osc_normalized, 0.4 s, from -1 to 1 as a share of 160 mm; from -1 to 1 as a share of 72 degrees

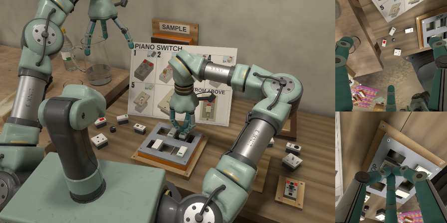R 453 -109 92, 0 0 -100, -98 22 0, 4, tips 0 -9 147, 10 6 147, -8 4 147. L 549 168 341, 0 0 -100, 0 -100 0, 142, tips 0 82 147, 71 -41 147, -71 -41 147. Base. Camera -273 -247 707, 78 21 -59, 23 -97 -4

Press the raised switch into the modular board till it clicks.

[0.006, 0.000, -0.107, 0.000, 0.000, 0.000, 1.00, 0.000, 0.036, -0.015, -0.043, -0.023, -0.022, 0.041, -0.023, -0.020, -0.002, 0.001, 0.000, 0.000, 0.000, 0.000, -1.00, 0.000, 0.000, 0.000, 0.000, 0.000, 0.000, 0.000, 0.000, 0.000, 0.000, 0.000, 0.000]
